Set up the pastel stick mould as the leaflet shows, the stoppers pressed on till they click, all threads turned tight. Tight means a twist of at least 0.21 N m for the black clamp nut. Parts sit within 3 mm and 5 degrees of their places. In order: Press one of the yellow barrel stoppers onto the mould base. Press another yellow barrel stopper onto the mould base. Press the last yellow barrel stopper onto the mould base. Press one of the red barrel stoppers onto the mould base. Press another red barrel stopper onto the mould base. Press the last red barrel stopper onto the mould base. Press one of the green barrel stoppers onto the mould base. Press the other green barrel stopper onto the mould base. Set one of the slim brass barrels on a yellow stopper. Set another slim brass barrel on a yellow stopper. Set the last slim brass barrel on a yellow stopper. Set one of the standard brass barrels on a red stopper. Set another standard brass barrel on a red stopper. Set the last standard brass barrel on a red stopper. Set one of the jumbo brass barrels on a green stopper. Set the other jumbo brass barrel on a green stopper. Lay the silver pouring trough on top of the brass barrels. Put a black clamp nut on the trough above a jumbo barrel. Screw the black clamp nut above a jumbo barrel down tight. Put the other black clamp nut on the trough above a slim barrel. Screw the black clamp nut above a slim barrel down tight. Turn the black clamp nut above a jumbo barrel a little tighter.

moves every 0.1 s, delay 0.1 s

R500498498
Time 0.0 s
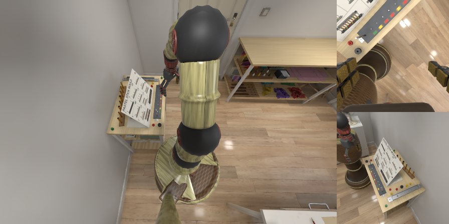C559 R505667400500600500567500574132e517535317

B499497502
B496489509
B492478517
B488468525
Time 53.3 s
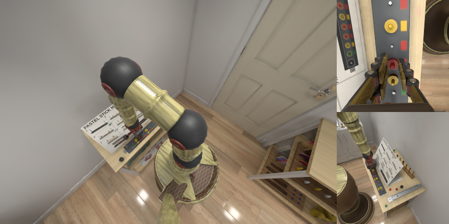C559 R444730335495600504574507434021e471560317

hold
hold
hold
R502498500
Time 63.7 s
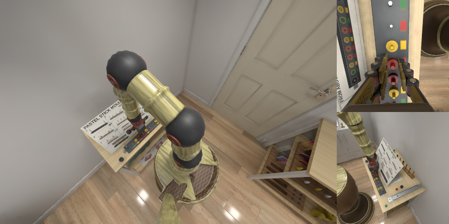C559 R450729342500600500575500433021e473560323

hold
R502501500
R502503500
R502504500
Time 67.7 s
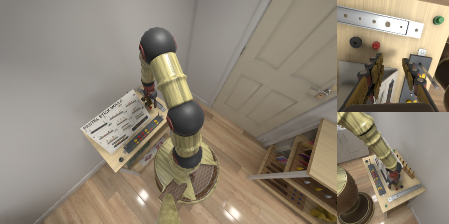C559 R467713398499600499587500451039e493556343

R481528521
R487519514502498500500
R494509506
R498502501501499501500
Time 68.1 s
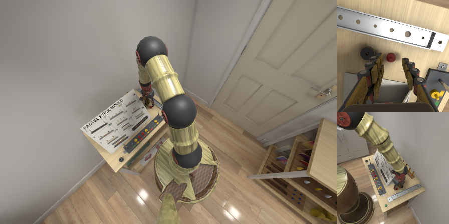C560 R461724406501600499589499454039e488567353

hold
hold
hold
hold
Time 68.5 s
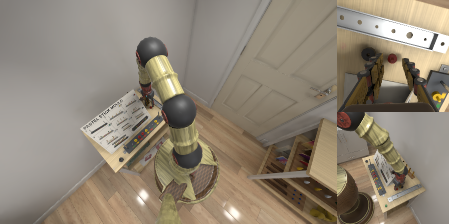C559 R461724407500600500589500455039e487568354

R499499498
hold
R499499498
hold
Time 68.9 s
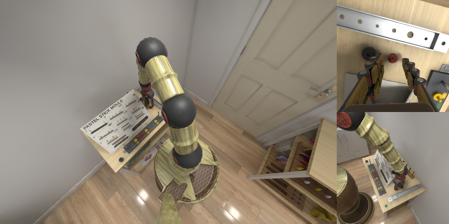C559 R461724406500600500589500455039e487568354

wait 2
R500506498
R500515498
R500520498
R500517500
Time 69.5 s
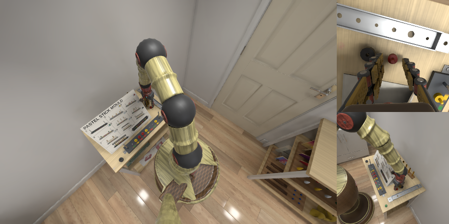C559 R460728406500600500589500455039e486570355

R501510499
hold
hold
R500498498500500500461
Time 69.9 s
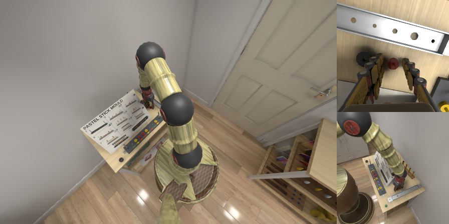C560 R461733406500600500589500455039e485574357

hold
hold
hold
hold
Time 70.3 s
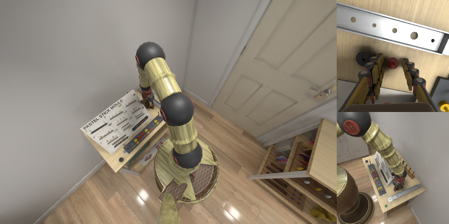C559 R460733406500600500589500455034e485574357

hold
hold
hold
hold
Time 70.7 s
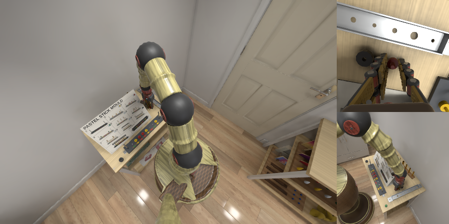C559 R460733406500600500589500455021e485574357

hold
hold
R500494499
R500489499
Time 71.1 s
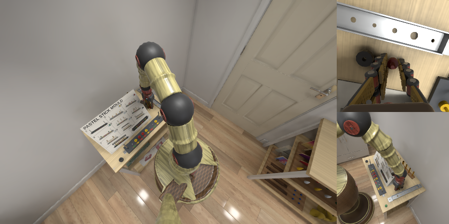C559 R460733406500600500589500455021e485574357

R500483499
R501481499
R500485499
hold
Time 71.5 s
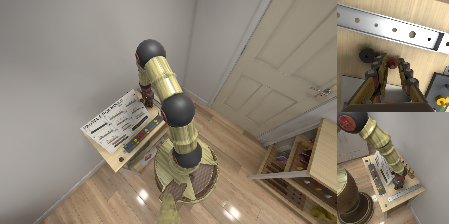C559 R460727406500600500589500455021e486570355

hold
hold
R506491493501501500500
R512482484501502500500
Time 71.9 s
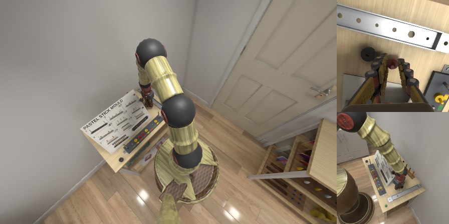C559 R460726406500600499589500455021e486570355

R519473474500503500500
R522470467499504500500
R517470461500504500500
R509475457500505499500
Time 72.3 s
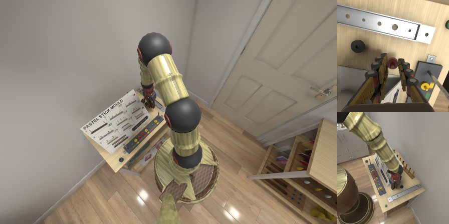C559 R467717397499600500587501451021e492560346

R495488454499506499500
R485503453498507499500
R485517453499507500500
R489523454499507501500
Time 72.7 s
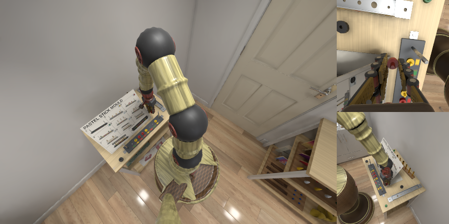C559 R466712380500600501583500444021e491552335

R494526454499507501500
R496525457500507501500
R497521465500506501500e482511500
R498514476500504501500e485509501
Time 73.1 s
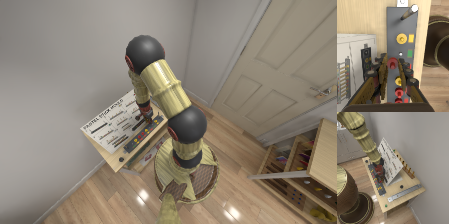C559 R462723362500600500577500436021e485556332

R499507488e492505502
R501502495499501500500e497503501
Re499501501
hold
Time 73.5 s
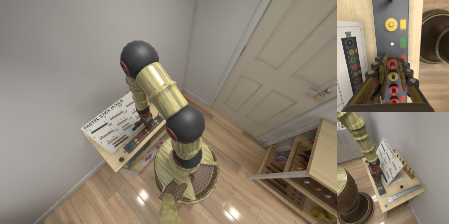C559 R462728355500600500575500433021e481558332

hold
hold
R501499501
hold
hold
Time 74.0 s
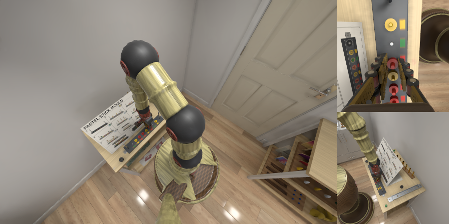C559 R462727355500600500574500433021e481558332

hold
R502500500
R502502500
R501504500
R501505500
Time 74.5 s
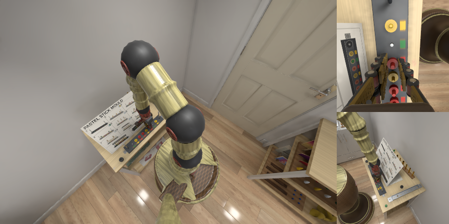C559 R462728356500600500574500433021e481559333

hold
hold
hold
hold
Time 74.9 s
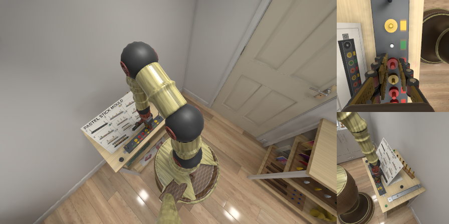C559 R462730356500600499574499433021e480560334

hold
R501501500
R501503500
R501504500
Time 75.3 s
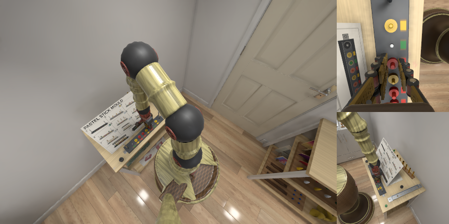C559 R462730356500600500574500433021e480560334

R501505500
R501506500
R501507500
hold
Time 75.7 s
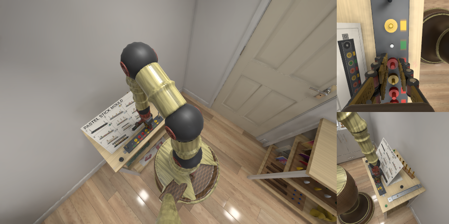C559 R461730356500600500574500433021e479561335

hold
R501503500
R501500500
R501498500
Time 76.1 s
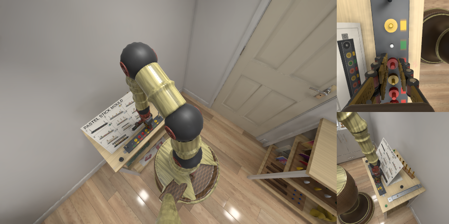C559 R461730356501600499574499433021e479561335

R501497500501500501500
hold
hold
hold
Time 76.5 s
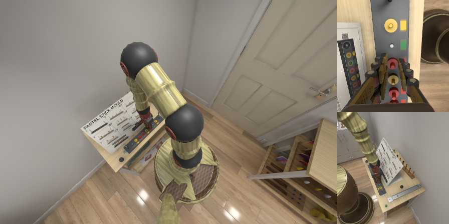C559 R462730356500600500574500433021e480561334

R501498500500500501515
hold
hold
R501498500501500500500
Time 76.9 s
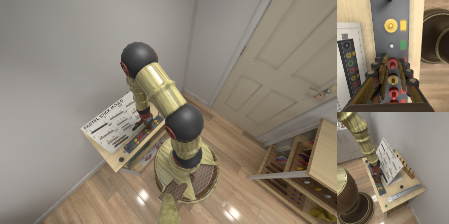C559 R462730356500600499574500433021e480561334

hold
hold
hold
hold
